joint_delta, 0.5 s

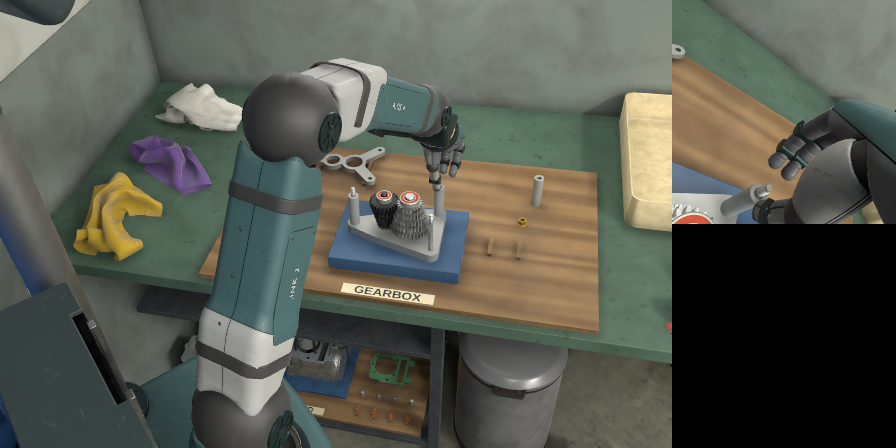R joints -25 22 103 18 0, 586 267 141, 0 0 -100, 90 43 0, 30, tips 15 24 124, 24 69 125, 6 69 125. Torso joints 540. Base. Camera -69 -478 930, 37 64 -67, 83 -55 -7

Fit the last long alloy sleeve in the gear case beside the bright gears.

R558626306567498508t500497500i500504500m500504500 B500500500
